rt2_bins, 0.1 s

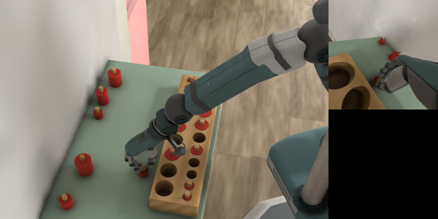R 172 559 45, -1 -6 -100, 22 97 -6, 11, tips 15 33 124, 24 59 126, 6 60 125. Base. Camera -516 673 1062, 64 -17 -75, -27 -96 -2

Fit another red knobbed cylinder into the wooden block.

0 128 128 127 128 128 128 246 128 128 128 128 127 128 128 127 128 128 128 128
